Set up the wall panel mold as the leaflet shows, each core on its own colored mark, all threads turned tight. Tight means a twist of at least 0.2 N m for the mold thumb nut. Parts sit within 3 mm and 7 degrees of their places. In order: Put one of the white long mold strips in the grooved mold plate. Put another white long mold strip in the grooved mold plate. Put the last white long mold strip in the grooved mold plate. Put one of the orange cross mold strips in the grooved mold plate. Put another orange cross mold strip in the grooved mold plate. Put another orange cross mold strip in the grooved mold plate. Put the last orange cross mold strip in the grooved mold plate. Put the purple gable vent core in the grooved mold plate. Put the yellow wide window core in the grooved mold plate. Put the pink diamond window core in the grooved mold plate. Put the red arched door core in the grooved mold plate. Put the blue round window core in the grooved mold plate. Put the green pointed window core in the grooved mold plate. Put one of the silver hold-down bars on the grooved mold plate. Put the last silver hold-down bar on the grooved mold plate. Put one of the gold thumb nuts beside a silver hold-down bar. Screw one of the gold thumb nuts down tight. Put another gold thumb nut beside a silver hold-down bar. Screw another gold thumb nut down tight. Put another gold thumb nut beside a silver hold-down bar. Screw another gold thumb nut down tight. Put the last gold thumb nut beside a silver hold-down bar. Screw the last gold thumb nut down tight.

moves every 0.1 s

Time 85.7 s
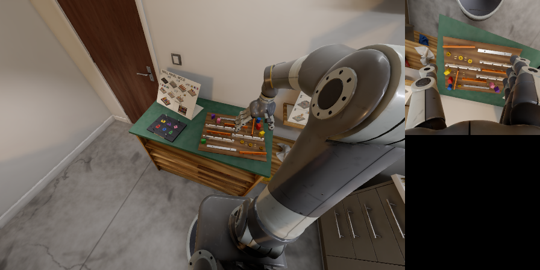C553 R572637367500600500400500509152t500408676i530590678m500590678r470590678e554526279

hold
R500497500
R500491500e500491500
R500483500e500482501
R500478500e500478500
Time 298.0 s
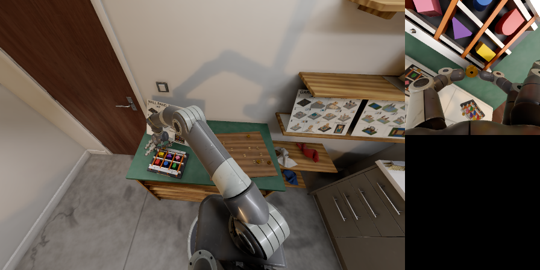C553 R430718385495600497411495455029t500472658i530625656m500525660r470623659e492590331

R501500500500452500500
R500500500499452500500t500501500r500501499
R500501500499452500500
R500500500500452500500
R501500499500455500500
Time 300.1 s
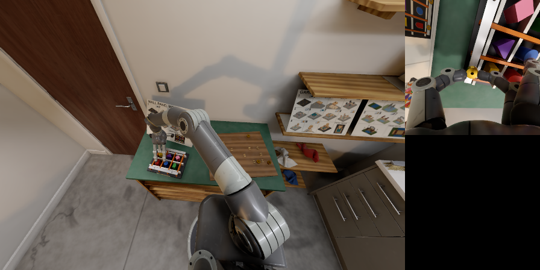C553 R430719385501600494498494400020t500477657i530613667m500520659r470613666e495597336

Ri500510492r500512490
Ri500507494r500512490
Ri500506495
Ri500505495r500503497
Rr500502498
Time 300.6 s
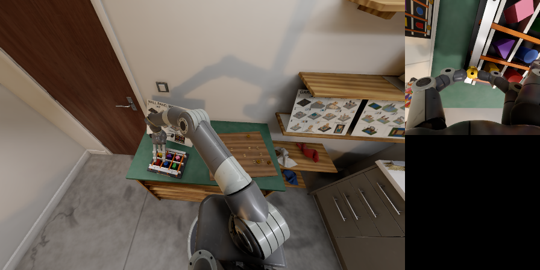C553 R430719385501600494498494400020t500477657i530624658m500520659r470625656e495597336

hold
hold
hold
hold
R500501500500521500500e496497497
R500501500500542500500
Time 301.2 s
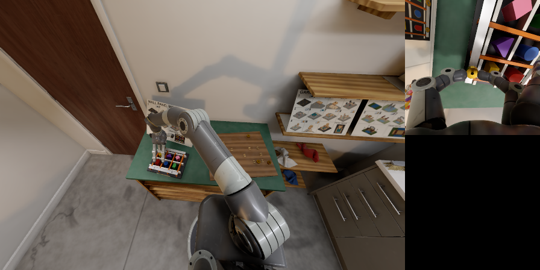C553 R430719385500600494485494401020t500477657i530626655m500520659r470626655e495596335

R500501500500549500500
R500501500500549500500
R500501500500549500500
R500501500500548500500
R500501500500548500500
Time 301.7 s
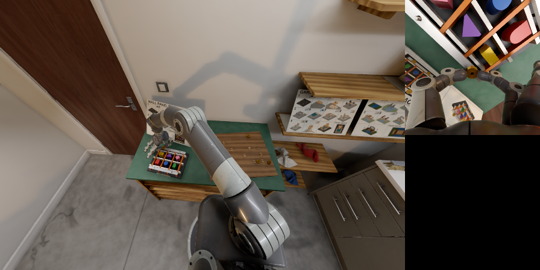C553 R430719385495600497411495455020t500477657i530626655m500520659r470626655e492592332

R500501500500548500500
R500501500500548501500
R500501500500548501500
R500501500500548500500
R500501500500548500500e481498483
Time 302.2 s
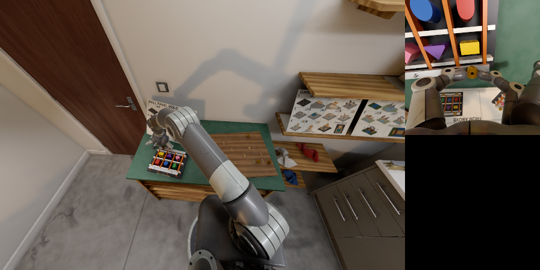C553 R430719385494600502411494545020t500477657i530626655m500520659r470626655e486588326

R500501500500549500500
R499500500500545500500
R499500500500527500500
hold
hold
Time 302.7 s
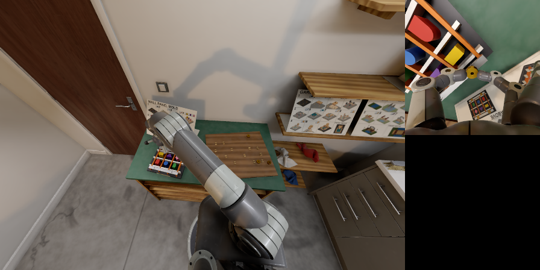C553 R431719385497600505454494589019t500477658i530626655m500520659r470626655e479588319

hold
R499498500500500500500t500507497m500489495
R499496500500496500500t500500499m500499500
R500497500500478500500t500498500m500501500
R500498500500460500500t500497500m500503500
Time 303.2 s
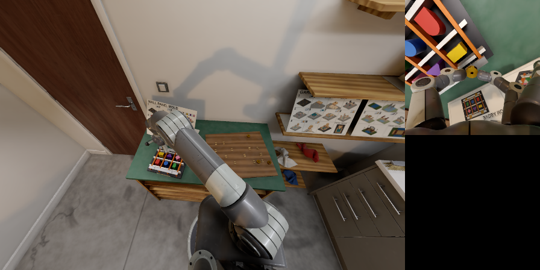C553 R431718385496600504435494576021t500476657i530626655m500520660r470626655e481587321

R500499501500453500500t500496500m500504500
R500499500500451500500m500504500
R500500499500451500500t500498500i500499501m500503500r500499501
R500500500500452500500
R500500500500452500500
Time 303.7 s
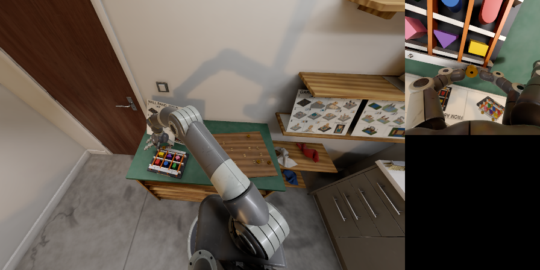C553 R430717385495600499400494492028t500473657i530625656m500524660r470625656e489589328

R500500500500452500500
R501501500499452500500r500500501
R501500500499452500500
R500500500500452500500
R500500500500452500500
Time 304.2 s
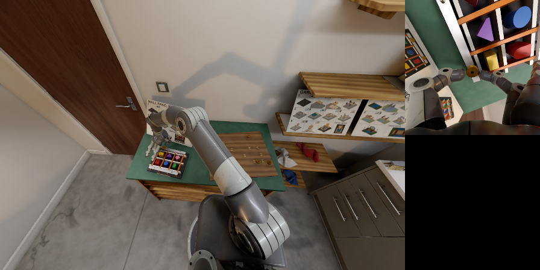C553 R430718385498600495448494415029t500472657i530625656m500525660r470625656e494593334

R500500499500452500500
R501500500500455500500
R500500500500473500500
R500500500500491500500
hold
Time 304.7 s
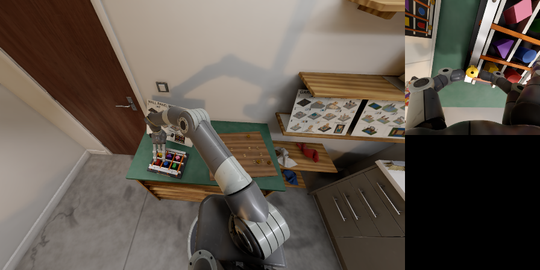C553 R431718385501600494499494400029t500472657i530625656m500525660r470625657e496597336

hold
R500502500t500505500m500496500
R500504500m500495500
Rt500505500
R500501500t500504500m500499500
Rt500503498i500497503m500492496r500498502
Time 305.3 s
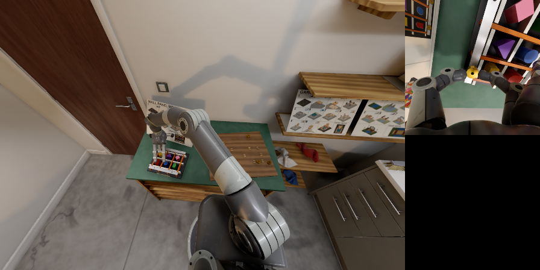C553 R430719385501600494498494400022t500476658i530625656m500522660r470625657e495597336

R500501499500501500500t500508495i500494505m500484491r500494505
R501501499500502500500t500510494i500493506m500479489r500492506
Rt500509495i500492506m500484492r500492506
Rt500510495i500492506m500483492r500492506
Rt500511495i500492506m500482492r500492505
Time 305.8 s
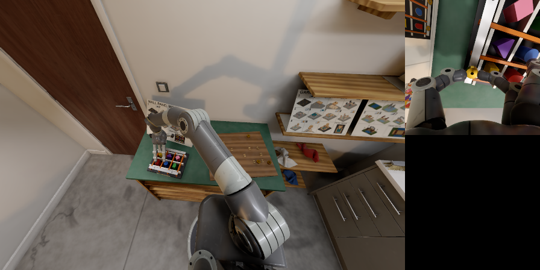C553 R431719384500600494496494400020t500477657i530616664m500520659r470615664e495597336

Ri500507495r500508494
Ri500511491m500482491r500512490
Rt500511494i500512490
Rr500505495
hold
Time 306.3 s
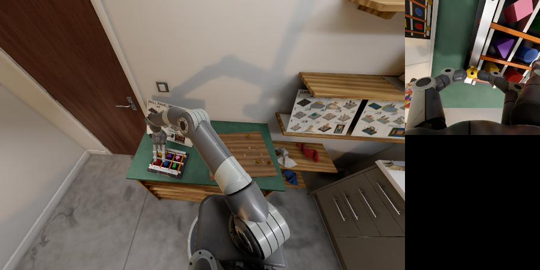C553 R431719384500600494496494400020t500477658i530625657m500520659r470621661e495597336

Rr500505496
Rr500505496
hold
hold
hold
R500501500500521500500
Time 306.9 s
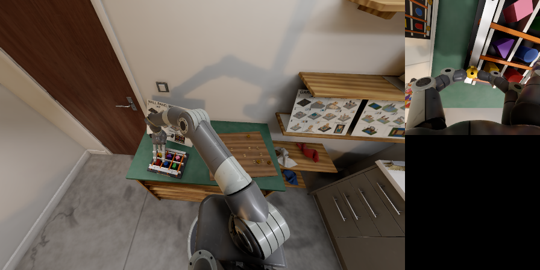C553 R431719384500600494496494400020t500477658i530626656m500520659r470624658e495597336

R500501500500542500500
R500501500500548500500
R500501500500549500500e493491493
R500501500500549500500
R500501500500548500500
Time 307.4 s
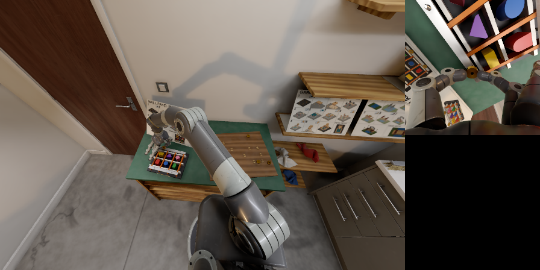C553 R430719385496600496421494440020t500477657i530626656m500520659r470624658e493593333

R500501500500548500500
R500501500500549500500
R500501500500548500500
R500501500500548500500
R500501500500548500500
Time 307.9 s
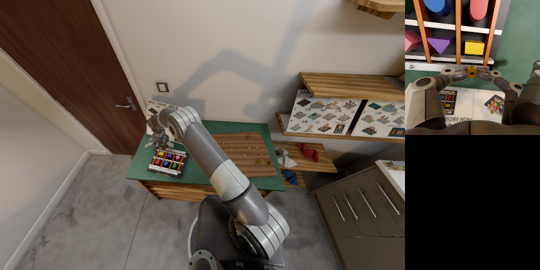C553 R430719385494600501404494529020t500477657i530626656m500520659r470624658e487589327

R500501500500548500500
R500501500500548500500e481500482
R500501500500545500500
R499501500501527500500
R499501500501509500500
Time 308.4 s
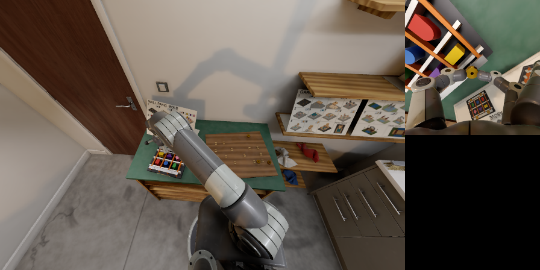C553 R431719385496600505454494589020t500477657i530626656m500520659r470624658e479588320

R499501500500501500500
hold
hold
R499498500t500508496m500486494r500503497
R499496500500495500500t500503499m500495498r500501499
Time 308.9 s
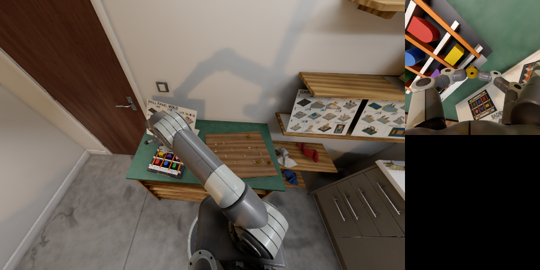C553 R431718385497600505455494589019t500476658i530626656m500519660r470624658e479588319

R499497500500478500500t500499500m500501500r500500501
R500498500500460500500t500498500m500502500r500500501
R500499500500452500500t500496500m500504500
R500499501500452500500t500496500
R500500500500452500500t500498500m500503500
